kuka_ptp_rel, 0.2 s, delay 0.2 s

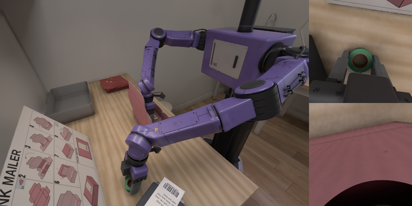R joints 101 21 54 88 -59 -69 75, 522 -91 16, 2 0 -100, 7 -100 0, 73. L joints 88 20 62 47 -65 -63 51, 708 229 18, 29 3 -96, 8 -100 -1, 49. Torso joints 741. Base. Camera 707 511 550, -29 -77 -57, -92 38 -5

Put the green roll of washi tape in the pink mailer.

R: PTP_REL {A1 1.98, A2 0.68, A3 0.34, A4 1.16, A5 1.68, A6 -1.41, A7 0.19}
R: GRIP(71.9)
L: PTP_REL {A1 -0.04, A2 -0.05, A3 0.01, A4 -0.10, A5 0.03, A6 0.00, A7 -0.05}
L: GRIP(38.7)
